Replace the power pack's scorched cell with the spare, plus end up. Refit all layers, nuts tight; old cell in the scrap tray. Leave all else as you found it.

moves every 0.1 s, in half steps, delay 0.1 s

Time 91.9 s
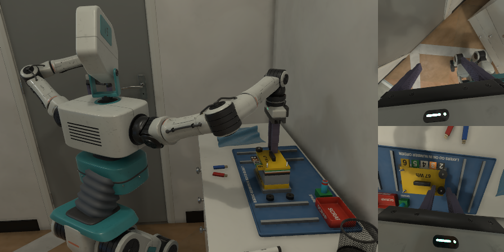C522 R571625500500600500516500599034e520572446 L380614631500600500585500448128e312563603

R500500500500616500500
R500500500500616500500
R500500500500616500500
R500500500500616500500e484462513
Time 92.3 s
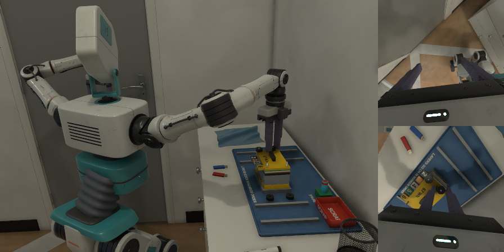C522 R571625500500600500587500550034e518565448 L380614631500600500585500448128e312563603

R500500500500618500500
R499498502500618500500
R500500500500616500500
R500500500501616498500
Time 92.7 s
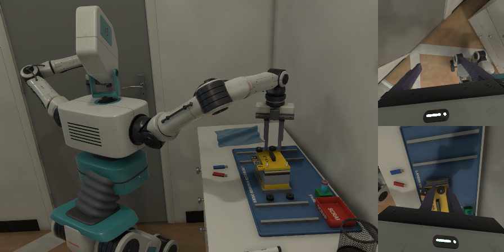C522 R571625500499600500593500462034e514557451 L380614631500600500585500448128e312563603

R500500500501616498500
R500500500500616500500e481456533
R500500500500616500500e488470527
R500498500500616500500e496492507
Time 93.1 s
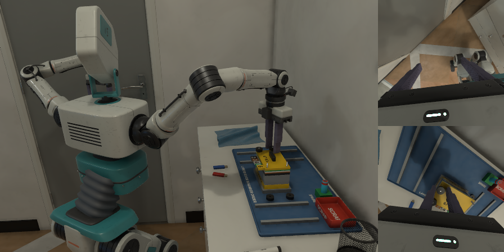C522 R571625500500600500528500404034e510548457 L380614631500600500585500448128e312563603

R500500500500616500500e499496504
R500500500500616500500e499496504
R500500500500616500500e500500500
R500500500500616500500e503504497
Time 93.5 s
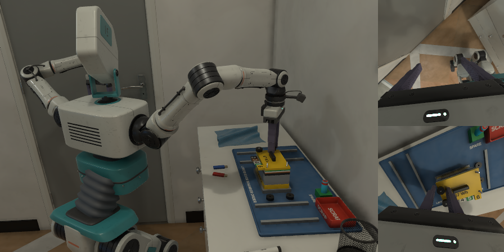C522 R571625500500600500443500418034e509546458 L380614631500600500585500448128e312563603

R500500500499618502500e504506495
R500500500499614502500e500496503
R500500500500594500500e501500498
R500500500500570500484e505514488
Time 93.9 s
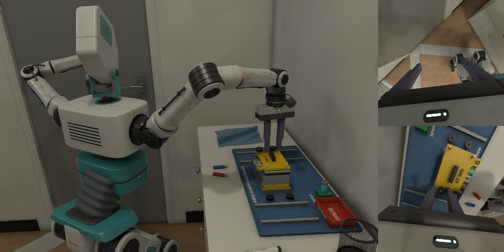C522 R571625500500600500400500490034e510547458 L380614631500600500585500448128e312563603

R500500500500540500500e506516489
hold
hold
hold
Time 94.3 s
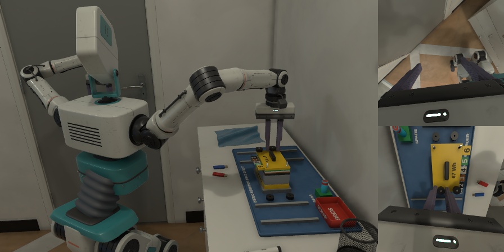C522 R571625500500600500401500515025e510549456 L380614631500600500585500448128e312563603

hold
R500500500500492500492
R500500500500450500500
R500500500500406500500
R500500500500386500500
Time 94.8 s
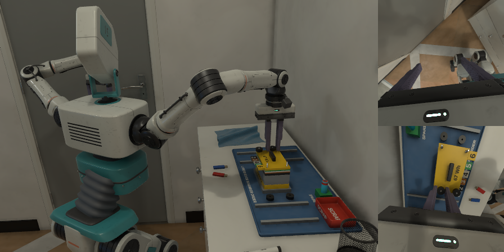C522 R571625500500600500401500488025e511550455 L380614631500600500585500448128e312563603

R500500500500384500500
R500500500500384500500
R500500500500384500500
R500500500500384500500
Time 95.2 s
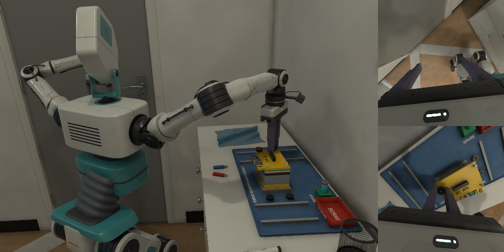C522 R571625500500600500447500415024e515559450 L380614631500600500585500448128e312563603

R498500499500382500500
R498500499502382501500
R498500499502384501500
R498500499500384500500
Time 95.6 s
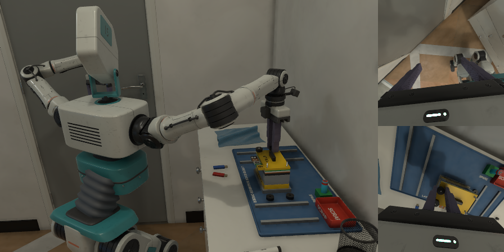C522 R571625500500600500533500406025e518566448 L380614631500600500585500448128e312563603

R498500499500384500500
R500500497500384500500
R500500497500384500500e503506500
R500500497500384500500
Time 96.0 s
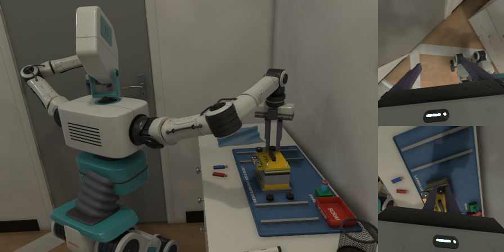C522 R571625500500600500594500467024e520573446 L380614631500600500585500448128e312563603

R500500497499384502500e499494502
R500500497499382502500
R500500497500382500500e500498500
R501500498500384500500e499494502
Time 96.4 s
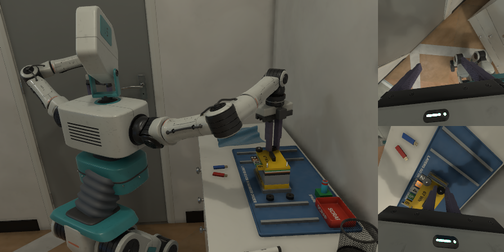C522 R571625500500600500584500554024e521573446 L380614631500600500585500448128e312563603

R501500498500384500500e500496503
R501500498500384500500e499496502
R501500498498388499510
R501500498500404500500
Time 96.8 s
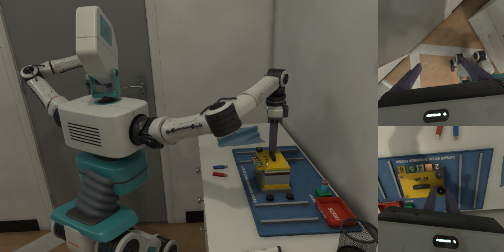C522 R571625500500600500511500599024e520572446 L380615631500600500585500448128e312563603

R501500498500426500500
R501500498500460500500
R500500500500488500500
hold
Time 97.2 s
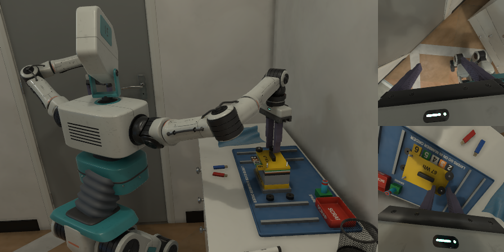C522 R571625500500600500467500594034e521575446 L380614631500600500585500448128e312563603

hold
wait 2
R500500500500550500500
R500500500500600500500
R500500500500616500500
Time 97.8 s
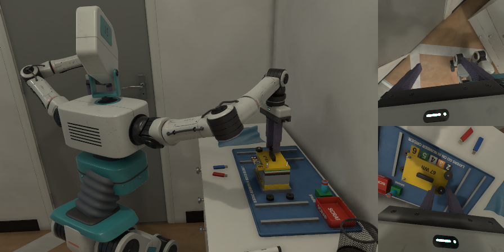C522 R571625500500600500482500598034e521574446 L380614631500600500585500448128e312563603

R499500502500616500500
R500500500500616500500
R500500500500616500500
R500500500500616500500e484464507
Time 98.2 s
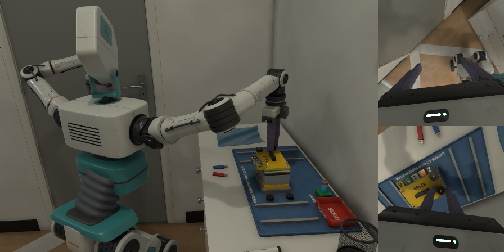C522 R571625500500600500565500576034e519568447 L380614631500600500585500448128e312563603

R500500500500616500500
R500500500500618500500
R500500500501618498500
R500500500501616498500
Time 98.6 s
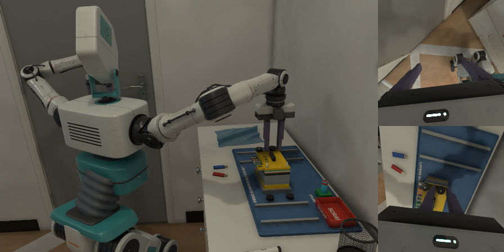C522 R571625500499600500600501496034e516560450 L380614631500600500585500448128e312563603

R500500500500616500500e482458522
R500500500500616500500
R500498500500616500500
R500500500500616500500
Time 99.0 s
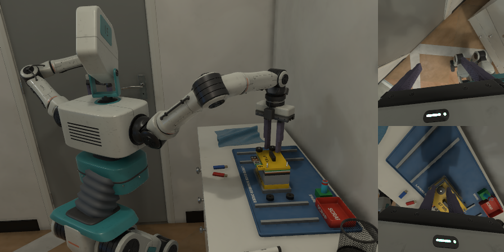C522 R571625500500600500559500419034e512552454 L380614631500600500585500448128e312563603

R501500498500616500500e490480518
R500500500500616500500e497496503
R500500500500616500500e500500500
R500500500500616500500e500500500
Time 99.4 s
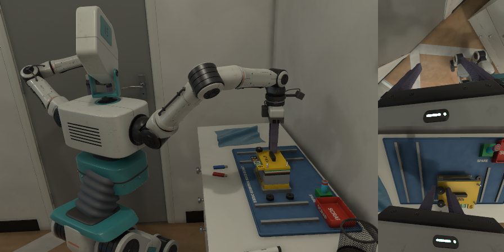C522 R571625500500600500474500403034e510547458 L380614631500600500585500448128e312563603

R500500500500616500500e500500500
R500500500500616500500e501500498
R500500500499614502500e504506495
R500500500499596502500e506512492
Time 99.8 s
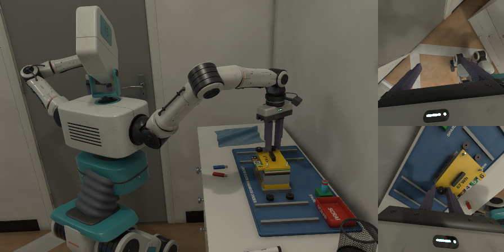C522 R571625500500600500408500460034e510547458 L380614631500600500585500448128e312563603

R500500500500572500484
R500500500500540500500
hold
hold
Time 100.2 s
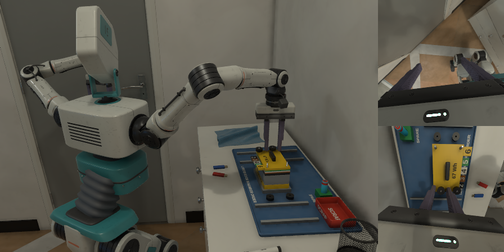C522 R571625500500600500401500514034e510547458 L380614631500600500585500448128e312563603

hold
hold
R500500500500492500500
R500500500500450500493e508522481
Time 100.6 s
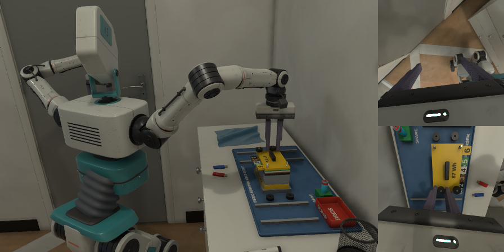C522 R571625500499600500401499515024e510547458 L380614631500600500585500448128e312563603

R500500500500406500500
R500500500500388500500
R500500500500384500500
R500500500500382500500
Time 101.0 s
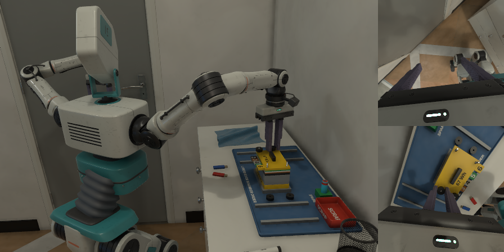C522 R571625500500600500410500456024e513553453 L380614631500600500585500448128e312563603

R500500500500384500500
R500500500502384501500
R500500500502384501500
R500500500500384500500
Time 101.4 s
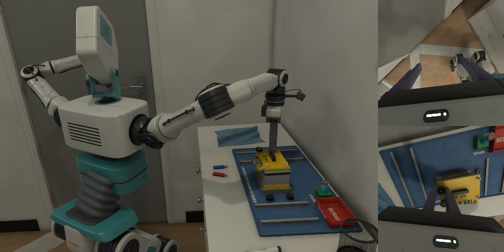C522 R571625500500600500478499402024e516561449 L380614631500600500585500448128e312563603

R498500499501382498500
R498500499502382501500
R498500499502384501500
R498500499500384500504
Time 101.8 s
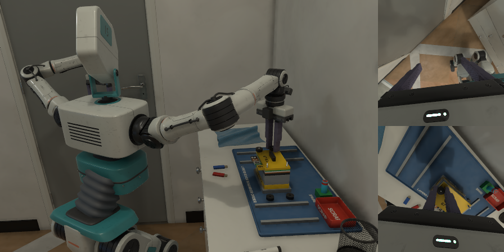C522 R571625500500600500563500422024e519569447 L380614631500600500585500448128e312563603

R500500497500384500500e506510499
R500500497499384502500
R500500497500384500500e500496503
R501500498500382500500e497490503
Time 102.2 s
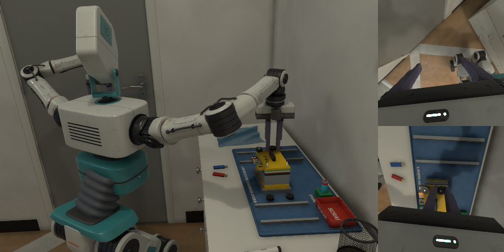C522 R571625500500600500600500500024e521573446 L380614631500600500585500448128e312563603

R501500498498384499500
R501500498498384499500e500498500
R501500498500384500500
R501500498500384500500e499494502
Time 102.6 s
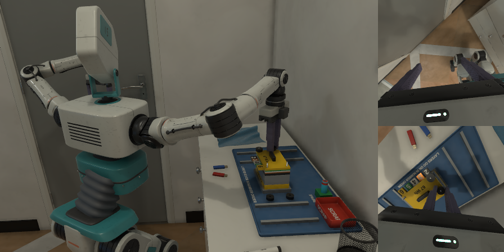C522 R571625500500600500562500579024e520572446 L380614631500600500585500448128e312563603

R501500498500386500510
R501500498500404500500
R501500498500428500500
R501500498500460500500
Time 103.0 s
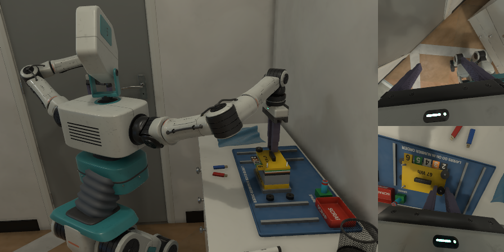C522 R571625500499600500484500599024e521574446 L380615631500600500585500448128e312563603

R500500500
R499500502500498500500
hold
hold
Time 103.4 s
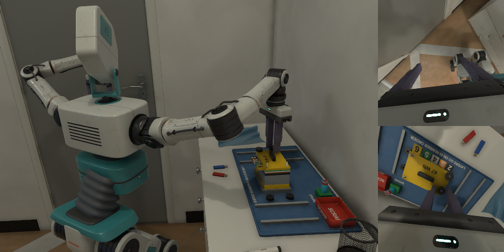C522 R571625500500600500466500594034e522575446 L380614631500600500585500448128e312563603

hold
R500500500500548500500
R500500500500596500500
R500500500500612500500e486468504
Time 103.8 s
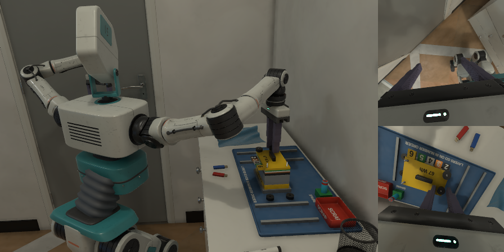C522 R571625500500600500491500600034e521574446 L380614631500600500585500448128e312563603

R500500500500614500500
R500498500500614500500
R500500500500612500500
R500500500500612500500
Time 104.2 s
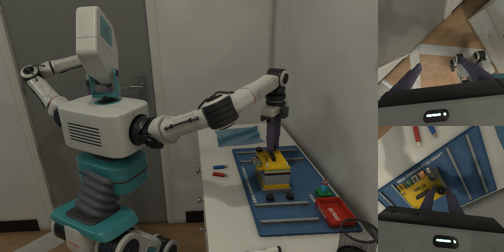C522 R571625500500600500570500571034e518567448 L380614631500600500585500448128e312563603

R500500500500612500500
R500500500500612500500
R500500500501612498500
R500500500501612498500
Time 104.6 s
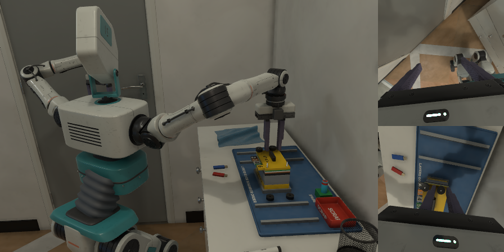C522 R571625500500600500600500493034e516560450 L380614631500600500585500448128e312563603

R500500500500612500500e484458523
R500500500500612500500
R500500500500612500500
R500500500500612500500e490476518
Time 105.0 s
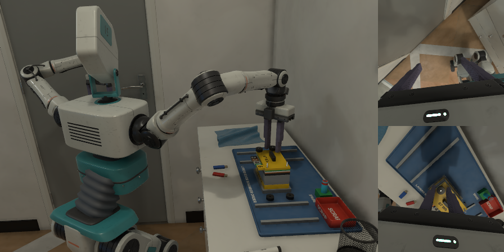C522 R571625500500600500559500419034e512551454 L380614631500600500585500448128e312563603

R500500500500614500500e498494506
R500500500500612500500e497498503
R500500500500612500500e497496503
R500498500500612500500e500498500
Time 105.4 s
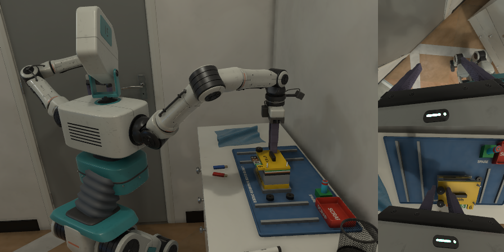C522 R571625500500600500477500403034e510548457 L380614631500600500585500448128e312563603

R500500500500612500500e503502497
R500500500500612500500e500498503
R500500500500612500500e500498503
R500500500499614502500e503504500
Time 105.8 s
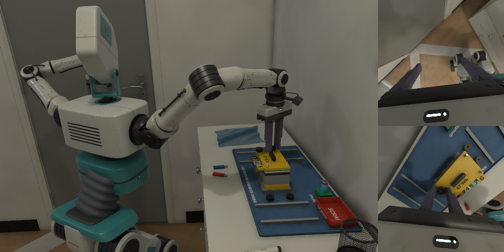C522 R571625500500600500411500455034e510548457 L380614631500600500585500448128e312563603

R500500500499608502500e499494507
R500500500500586500500e499496504
R500498500500560500484e498500499
R500500500500532500500
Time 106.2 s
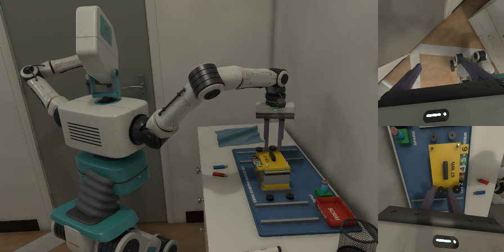C522 R571625500500600500403500526034e510547457 L380615631500600500585500448128e312563603

hold
hold
hold
hold
R500500500500492500492
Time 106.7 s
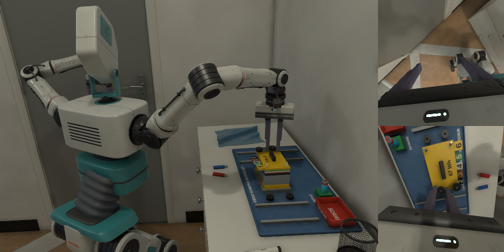C522 R571624500500600500406500534025e510547458 L380614631500600500585500448128e312563603

R500500500500450500500
R500500500500406500500
R500500500500386500500
R500500500500384500500
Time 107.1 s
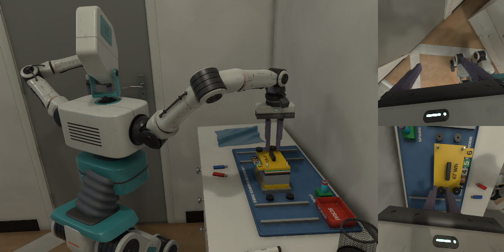C522 R571624500500600500400500497025e511551455 L380614631500600500585500448128e312563603

R500500500500384500500
R500500500500384500500
R500500500500384500500
R500500500500384500500
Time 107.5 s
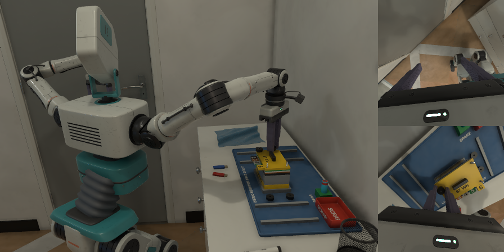C522 R571624500500600500440500420025e515559450 L380614631500600500585500448128e312563603

R500500500500382500500
R498500499500382500500
R498500499500384500500
R498500499500384500500
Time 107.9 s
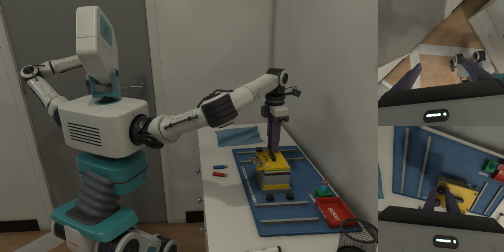C522 R571624500500600500525500403025e518566447 L380614631500600500585500448128e312563603

R498500499500384500500
R498500499500384500500e507516498
R498500499499384502500e504508501
R500500497499382502500e500496503
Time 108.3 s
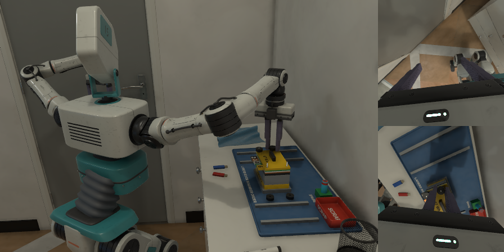C522 R571624500500600500591500459025e520572446 L380614631500600500585500448128e312563603

R500500497500382500500e499494502
R500500497500384500500e500500500
R501500498499384502500e500496503
R501500498500384500500
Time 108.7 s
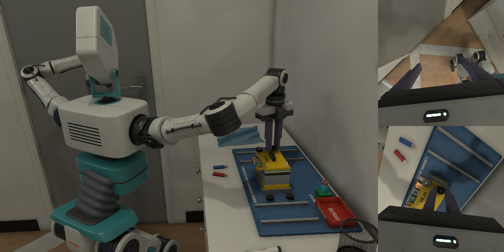C522 R571624500500600500589500546025e520572446 L380615631500600500585500448128e312563603

R501500498500384500500e500498500
R501500498500384500500
R501500498500384500500
R501500498500386500500
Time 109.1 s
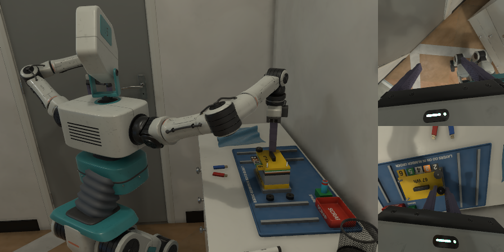C522 R571624500500600500520500598025e520572446 L380614631500600500585500448128e312562603

R501498498500408500500
R500496500498438499500
R500496500498468499500
R500498500500490500500
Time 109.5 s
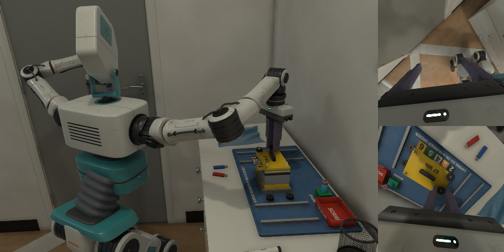C522 R571624500500600500453500588025e522576446 L380614631500600500585500448128e312563603

hold
hold
hold
R500486500500520500500e489468504
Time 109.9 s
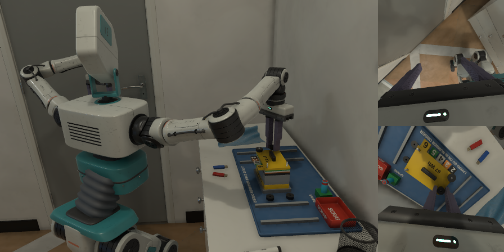C522 R571624500500600500449500586025e522577446 L380614631500600500585500448128e312563603

R499470502500544500500e485452509
R493460512500570500500e480440515
R484462526500590500500e477430522
R474480544500600500500e480440525
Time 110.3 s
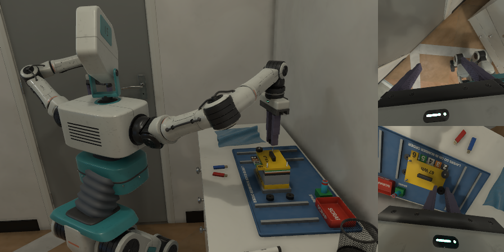C522 R570617501500600500487500599025e520567448 L380614631500600500585500448128e312563603

R470502553501602498500e484454523
R474526544501604498500e486464520
R480544530503606500500e491476514
R490562515503608500500e498490506
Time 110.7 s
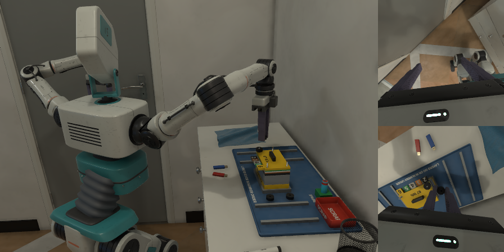C522 R564619511500600499562500579025e516556454 L380614631500600500585500448128e312563603

R496574505502608501500e499492507
R500578500502606501500e499488514
R500576500500604500500
R500568500500594497500
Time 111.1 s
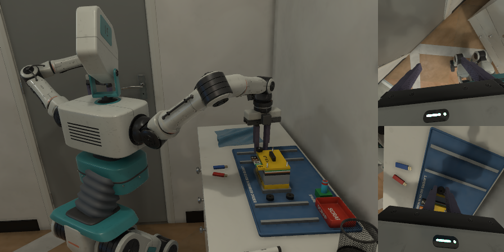C522 R563636512499600500600501508025e515553457 L380615631500600500585500448128e312563603

R500558500500578497500
R500538500500546500500
R500520500
R500512500
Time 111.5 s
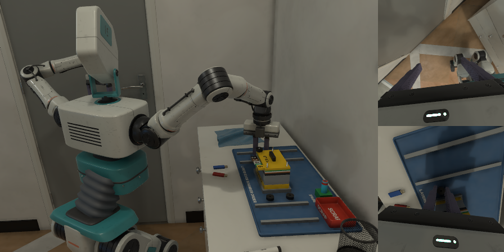C522 R563647512500600500592500462025e516551461 L380614631500600500585500448128e312563603

R500510500501500498510
R500508500
hold
hold
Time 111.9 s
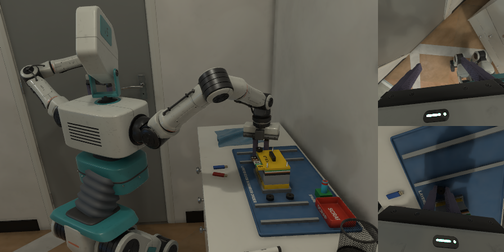C522 R563649512500600500592500461034e517551461 L380614631500600500585500448128e312563603

hold
hold
R500478500500538500500
R500456500500580500500e479470516
R500446500500598500500e482480503
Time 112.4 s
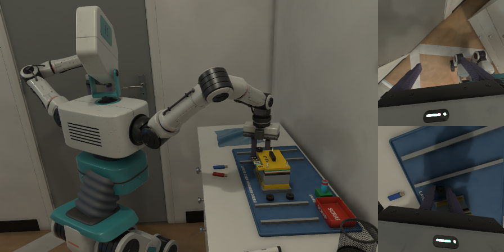C522 R563647512500600500587500451035e516550462 L380614631500600500585500448128e312563603

R500446500500602500500e490498487
R502444501500606500500e493502484
R500444500500608500500e492502488
R500444500500606500500e495504488
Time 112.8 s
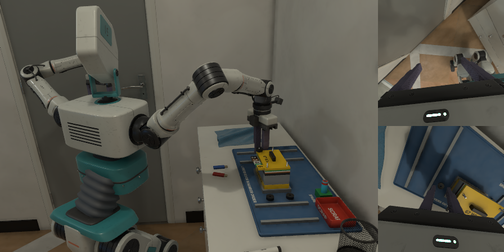C522 R563635512500600500527500404035e513547461 L380614631500600500585500448128e312563603

R498446499500606500500e497506487
R498452496502608501500e494500492
R496460489502606501500e491498492
R494468482499606502500e490504484
